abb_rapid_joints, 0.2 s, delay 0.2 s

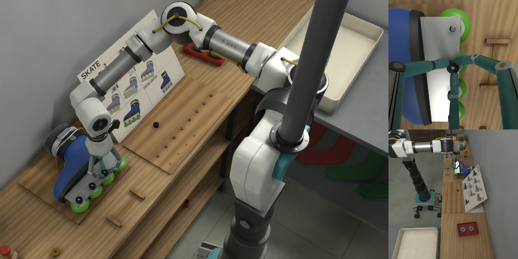R joints 95 6 -121 78 -78 61 99, 497 88 92, 0 0 -100, -86 51 0, 17, tips 0 -15 199, 14 2 199, -12 9 199. Torso joints 447. Base. Camera -178 689 1487, 30 -52 -80, -84 -55 4
MoveAbsJ [94.8,5.9,-121.2,78.1,-78.4,61.3,98.7], vmax, fine, tool0;
g_MoveTo 16.6;
Set_thumb [0.0,-14.6,198.8];
Set_index [13.9,1.8,198.9];
Set_middle [-12.3,9.4,199.3];
Set_torso [447.5];
Set_base [0.0,0.0,0.0];

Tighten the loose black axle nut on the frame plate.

MoveAbsJ [94.8,5.8,-121.2,78.0,-78.3,61.3,98.9], vmax, fine, tool0;
g_MoveTo 23.2;
Set_thumb [0.0,-18.1,199.0];
Set_index [16.7,5.7,199.1];
Set_middle [-16.7,10.5,199.5];
Set_base [0.0,-0.1,0.0];
